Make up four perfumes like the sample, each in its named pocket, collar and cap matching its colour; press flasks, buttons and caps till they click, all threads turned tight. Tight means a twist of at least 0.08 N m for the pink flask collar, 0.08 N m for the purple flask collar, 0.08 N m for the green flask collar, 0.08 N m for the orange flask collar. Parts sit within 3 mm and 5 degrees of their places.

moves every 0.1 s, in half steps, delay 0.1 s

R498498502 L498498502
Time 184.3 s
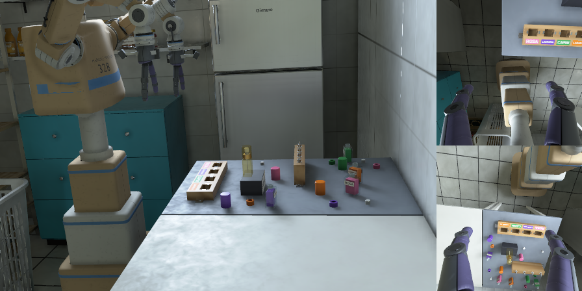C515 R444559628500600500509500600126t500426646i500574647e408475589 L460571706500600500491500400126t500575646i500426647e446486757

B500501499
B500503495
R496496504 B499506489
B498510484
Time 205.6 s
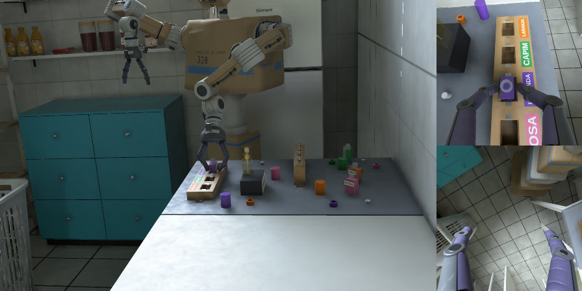C515 R408568768500600500578500438126t500426646i500574647e388493817 L487634656494582443401503515028t500520645i500476646e525540676

Li500501500
L504492502t500503501
L504484502
L504476502t500502501i500500501
L504474502t500502501i500499501
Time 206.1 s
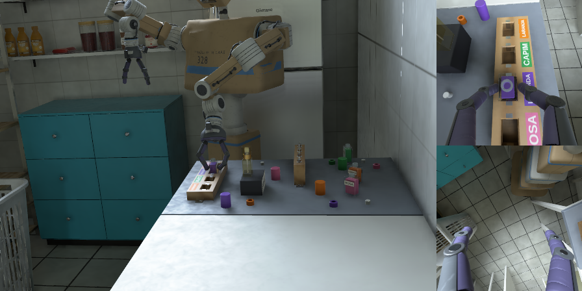C515 R408568768500600500578500438126t500426646i500574647e388493817 L487633656494582443401503515031t500524645i500476646e525540675

L504484502i500498501
L502492502t500502500
Lt500501500
Lt500501500
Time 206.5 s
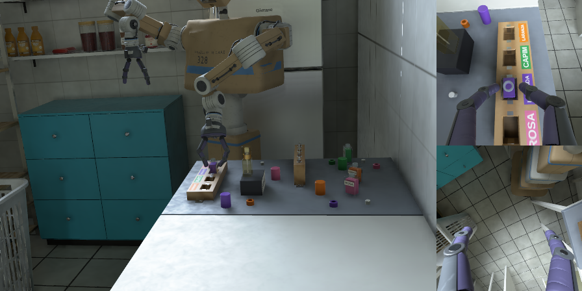C515 R408568768500600500578500438126t500426646i500574647e388493817 L488629656494582443401503515035t500526646i500475647e526538675

hold
L504500502
L504502502t500495500i500505500
hold
Li500505500
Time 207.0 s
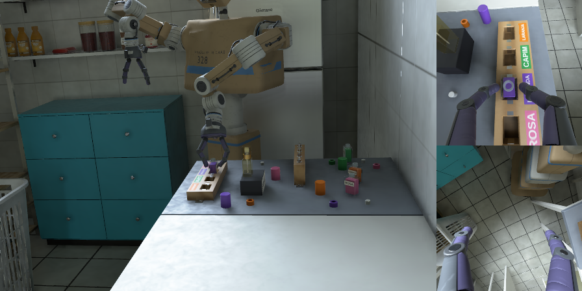C515 R408568768500600500578500438126t500426646i500574647e388493817 L488630656494582443401503515031t500524646i500476647e526538675

Lt500496500i500505500
Lt500495500i500506500
Lt500496498i500508497
Lt500485494i500524489
Lt500475487i500538478
Lt500471485i500540476
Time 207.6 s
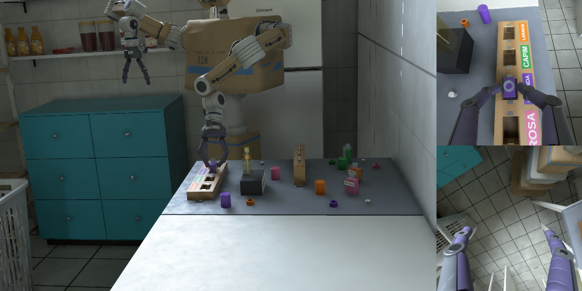C515 R408568768500600500578500438126t500426646i500574647e388493817 L488630656494582443401503515023t500521646i500481646e526538675

hold
Lt500472486
hold
hold
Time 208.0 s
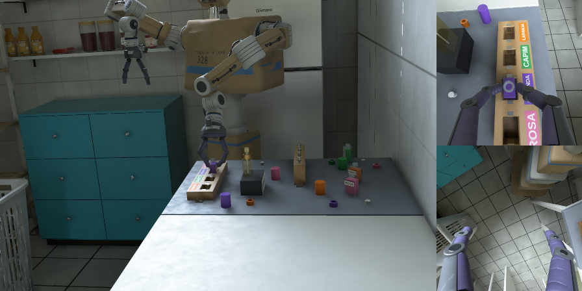C515 R408568768500600500578500438126t500426646i500574647e388493817 L488630656494582443401503515021t500519645i500482646e526538675

hold
L502506502
L502514502
L502518502
L502524502
hold
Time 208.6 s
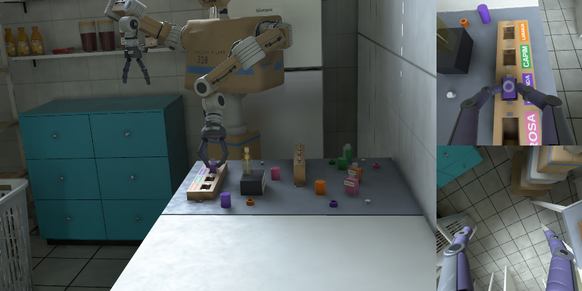C515 R408568768500600500578499438126t500426646i500574647e388493817 L487631656494581442401503515021t500519645i500481646e525539675

hold
L504504502
L504494502
L504490502
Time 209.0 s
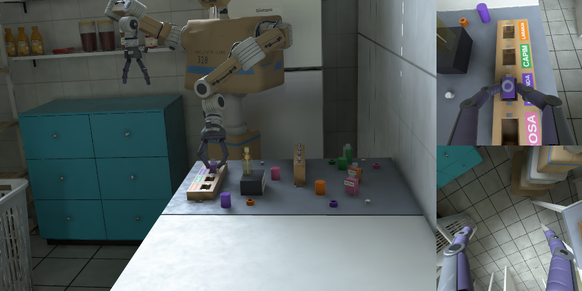C515 R408568768500600500578500438126t500426646i500574647e388493817 L487632656494581442401503515021t500518644i500480646e525539675

L504486504
L504486504
hold
hold
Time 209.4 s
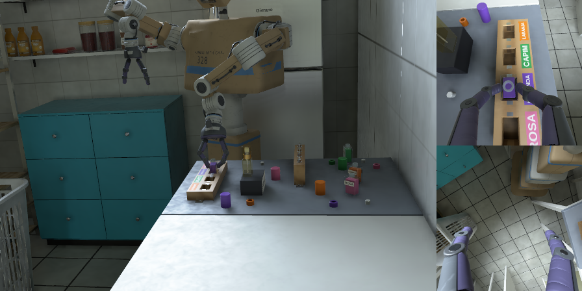C515 R408568768500600500578500438126t500426646i500574647e388493817 L488631656494582443401503515021t500519645i500481646e526539675

L502490502t500485494i500522491
L502492502t500499500i500501500
Lt500502500i500498500
Lt500504500i500496500
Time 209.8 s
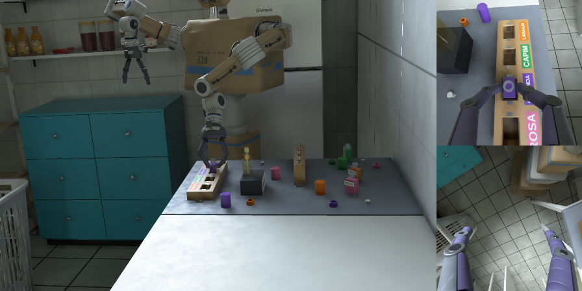C515 R408568768500600500578500438126t500426646i500574647e388493818 L488631656494582443401503515023t500520645i500481647e526538675

Lt500505500i500494500
Lt500506500i500494499
Lt500503501i500496500
hold
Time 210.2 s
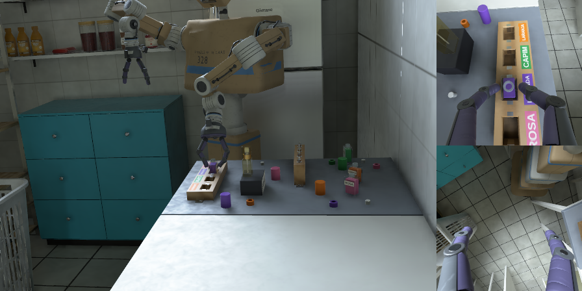C515 R408568768500600500578500438126t500426646i500574647e388493817 L488630656494582443401503515034t500526645i500475646e526538675

hold
L502500504t500501500
hold
hold
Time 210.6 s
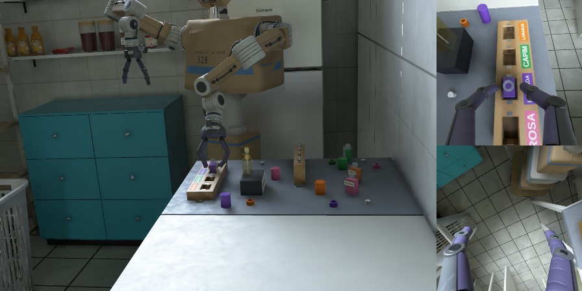C515 R408568768500600500578500438126t500426646i500574647e388493817 L488631657494582443401503515038t500527646i500473647e526538675

hold
L504472502e500480498
L506448500502500500500e500450496
L524432496512498498500e524426484
L548430494524496496500e566426472
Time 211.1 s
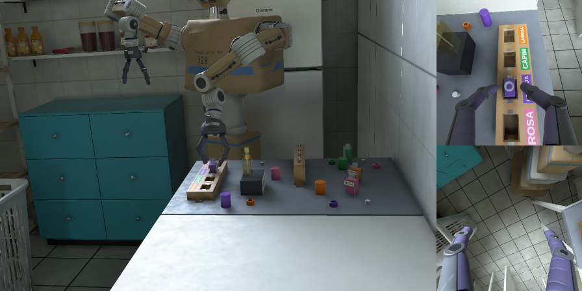C515 R408568768500600500578500438126t500426646i500574647e388493817 L488625656493582443401502515039t500528646i500473647e526534675

L578446490528496496500e604442464
L602466486528498498500e626466465
L612482490524498498500e632482475
L616488493520498498500e632490487
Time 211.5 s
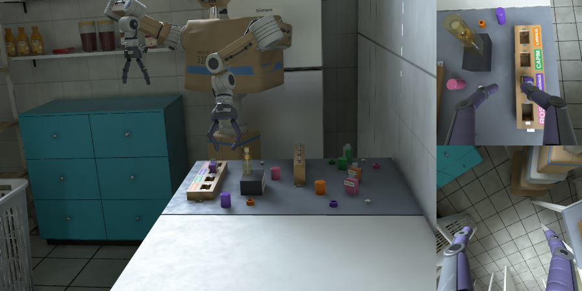C515 R408568768500600500578499438126t500426646i500574647e388493817 L502615655496590457401502513039t500528646i500473647e545521668

L616492497518498498500e630498499
L616494499518496498500e630508511
L612494504518498498500e622516521
L612494508516498498500
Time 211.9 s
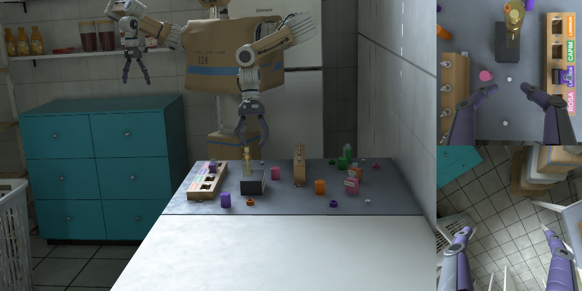C515 R408568768500600500578500438126t500426646i500574647e388494817 L526614654497595470401501512039t500528646i500473647e573521668

L614494512516498498500
L614498518516498496500
L610498520514498496500
L604498522514498498500
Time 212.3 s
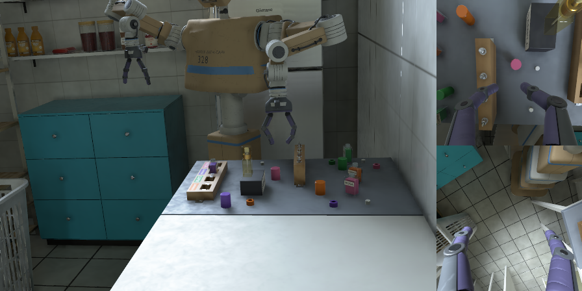C515 R409568768500600500578500438126t500426646i500574647e388493817 L550613656499598482401501511039t500528646i500473647e599525677

L582498522512498498500
L556498518508498498500
L542498514506500498500
L540498514506500498500
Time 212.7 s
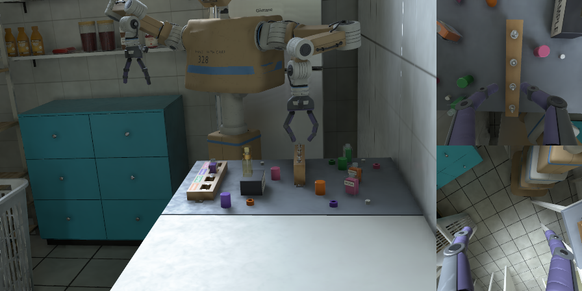C515 R409568768500600500578500438126t500426646i500574647e388493817 L567613660499599490401500510039t500528646i500473647e613531688

Re502500498 L544498516506498498500e522502526
L568498524510498498500e532494538
Re502498498 L592500534514498498500e538486554
Re502500498 L600500540516498500500e538476558
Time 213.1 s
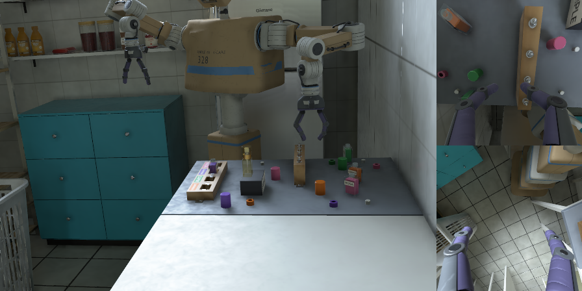C515 R409568768500600500578500438126t500426646i500574647e388493817 L578614664500600496400501510039t500528646i500473647e619532695

L602502546518498498500e526468550
L596504544518498498500e520462540
L588508544520498498500e506460520
L574514538524498498500e494470494
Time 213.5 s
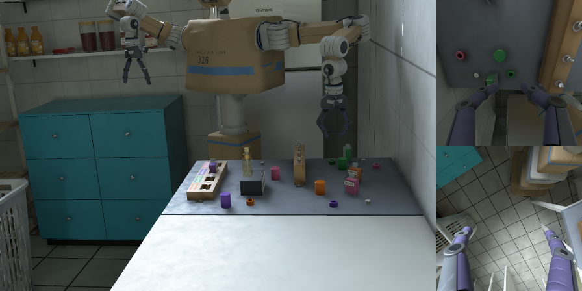C515 R409568768500600500578500438126t500426646i500574647e388493817 L599615672500600508400500508039t500528646i500473647e626526707

L558522530524498498500e486484476
L532528518518498498500e480496464
L512528508510498498500e484504470
L500518504e490504482
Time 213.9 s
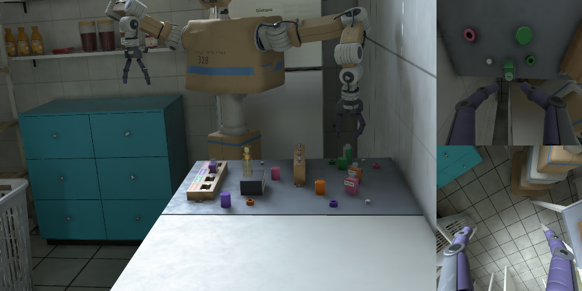C515 R409568768500600500578500438126t500426646i500574647e388493817 L611620678501597524400499507039t500528646i500473647e624522704

L498506504
hold
hold
hold
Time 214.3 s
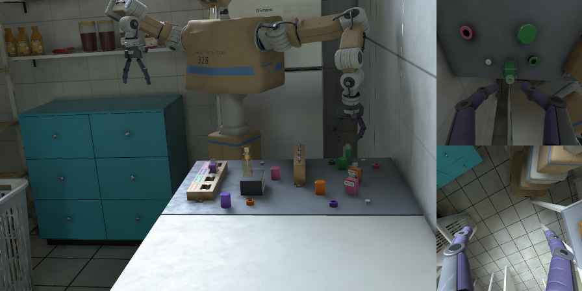C515 R409568768500600500578500438126t500426646i500574647e388493817 L611622679501597526400499506039t500528646i500473647e623522702

hold
L498496502
L496496502
hold
hold
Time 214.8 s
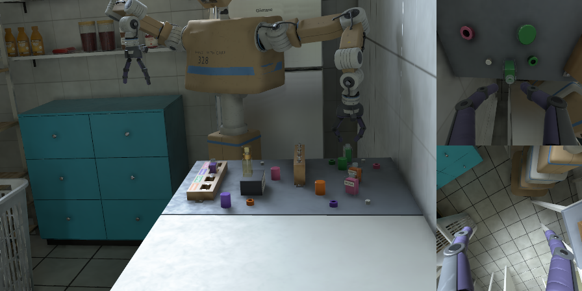C515 R409568768500600500578500438126t500426646i500574647e389493817 L611622679501597525400500506039t500528646i500473647e623522702

hold
L498502504500502500500
L498510504
L498520502500502500500
L500526502
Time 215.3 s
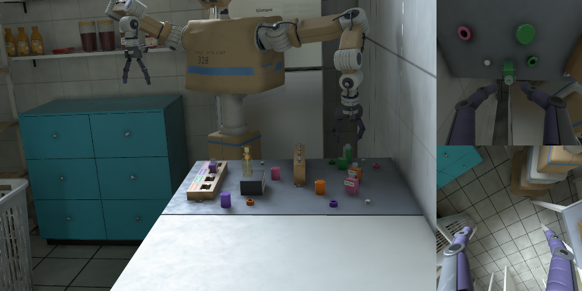C515 R409568768500600500578500438126t500426646i500574647e389493817 L611624679501597526400499507039t500528646i500473647e623522701

L500530502
L500530502t500495500i500505500
L500522504
L500512504t500495500i500505500
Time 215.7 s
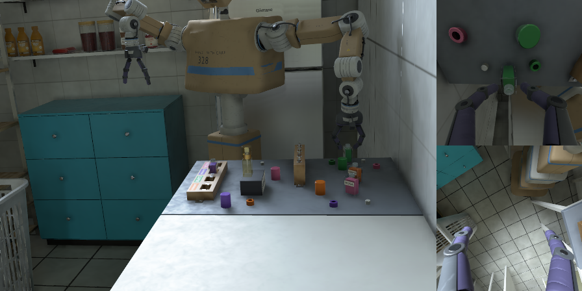C515 R409568768500600500578500438126t500426646i500574647e389493817 L611630679501597526400499508037t500527646i500474647e621525698

Lt500495500i500505500
L500498502t500495500i500505500
Lt500495500i500505500
Lt500494498i500509497
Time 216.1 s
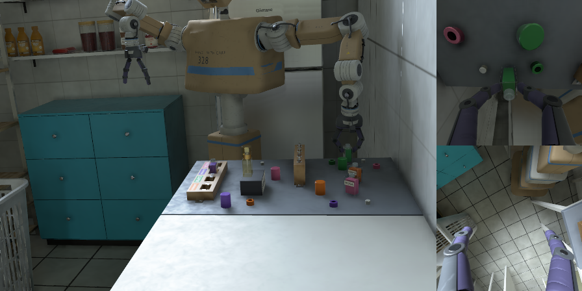C515 R409568768500600500578500438126t500426646i500574647e389493817 L611632679501597526400500508026t500521646i500479647e621526698

Lt500483493i500525489
Lt500473486i500538478
Lt500472485i500541476
Lt500471485i500541476
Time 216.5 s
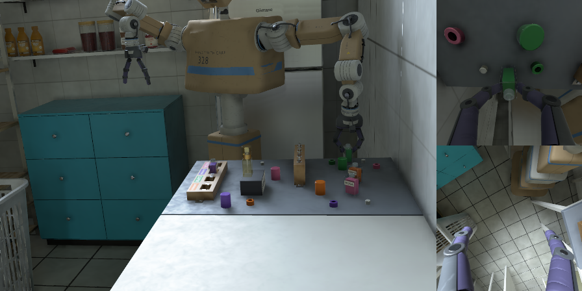C515 R409568768500600500578500438126t500426646i500574647e389493817 L611632679501597526400500508022t500519646i500480646e621526698

L498494502
L498476502500496500500t500472486
L496454502500488500500
L480436496500470500500
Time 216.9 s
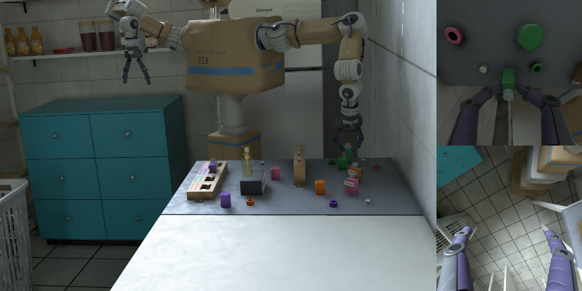C515 R409568768500600500578500438126t500426646i500574647e389493817 L611631679501597526400499507021t500518645i500480646e621525698

L460424490500452500500
L438424480502438500500e500480504
L420434476502432500500e492482492
L408448474502432500500e488488484
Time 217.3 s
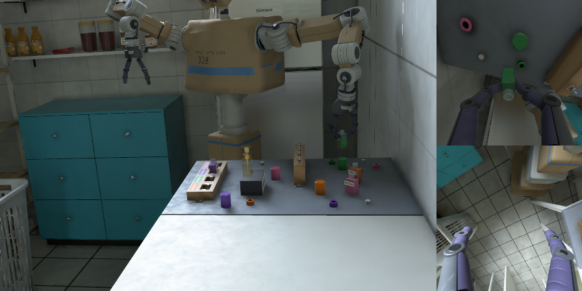C515 R409568768500600500578500438126t500426646i500574647e389493817 L603616676493597524403500476021t500518645i500480646e623520702

L400456470500434500500e486492480
L398466470500434502500e486498478
L398472470500436502500e482512472
L396476470500436502500
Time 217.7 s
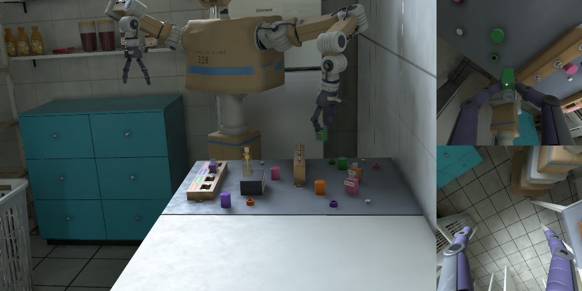C515 R409568768500600500578500438126t500426646i500574647e388493817 L583608669483597519425500434021t500518645i500480646e620518698

L396480472500436502500
L396482470500438500500
L398486470500438500500
L408490474500444502500e456558452
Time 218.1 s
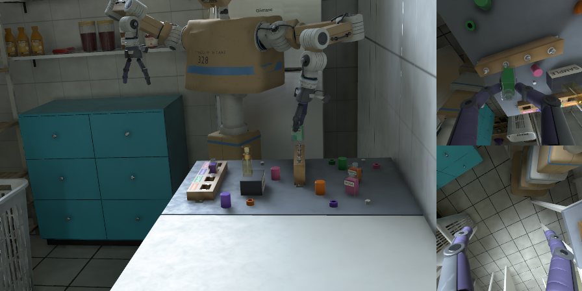C515 R409568768500600500578500438126t500426646i500574647e389493817 L560604662476597510462500407021t500518645i500480646e615527691

L420494478500452502500e454534456
L420494478500454500500e446518454
L410496474500448500500e434508450
L400498472500442500500e420508448
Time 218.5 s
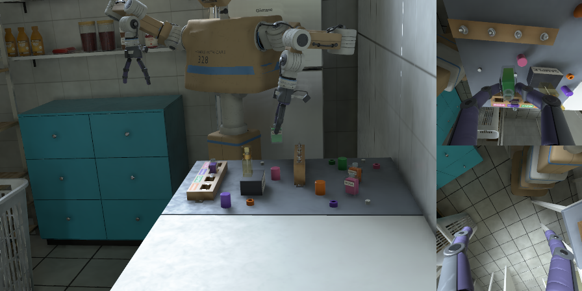C515 R409568768500600500578500438126t500426646i500574647e388493817 L542603656474597501499501400021t500518645i500480646e605535681

L392500470498436500500e402504446
L392504470498436500500e392492450
L394508470498436500500e388480458
L396512472498434500500e382480469
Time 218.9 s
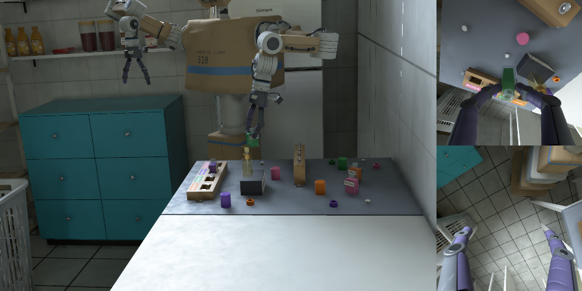C515 R408568768500600500578500438126t500426646i500574647e388493817 L520604649477597490542501409021t500518645i500480646e586535671

L394518472500430500500e372480479
L396526472500430502500e362476489
L406534472498432500500e364484505
L418538476496434500500
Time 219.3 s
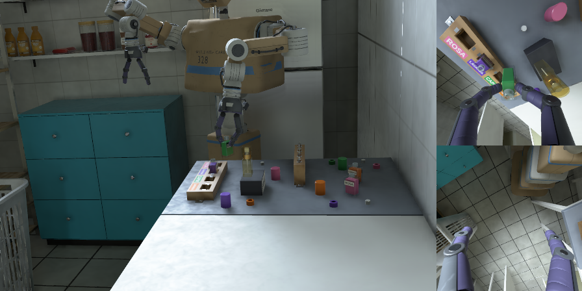C515 R408568768500600500578500438126t500426646i500574647e389493817 L498609642485597481579501439021t500518645i500480646e560531666

L440544484498442502500
L462550492500452502500
L482544498500470502500
L496534502500484502500
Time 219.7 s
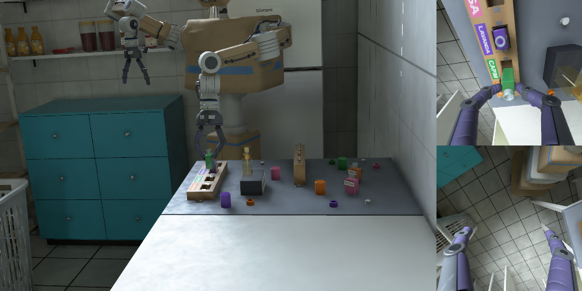C515 R408568768500600500578500438126t500426646i500574647e388493817 L485618638494597475597500477021t500518645i500480646e538534670

L504516504
L504504504
L502498502498500500500
hold
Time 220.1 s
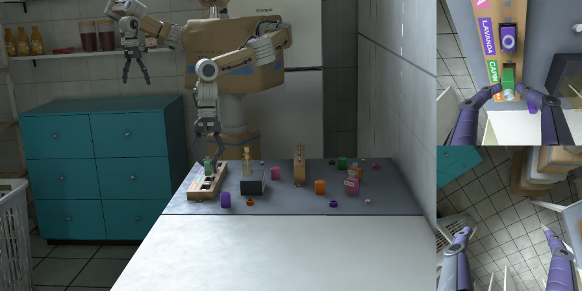C515 R408568768500600500578500438126t500426646i500574647e388493817 L484622638495597475599500484021t500518645i500480646e535537671

L502498504
hold
L504500502
L506506500502500500500
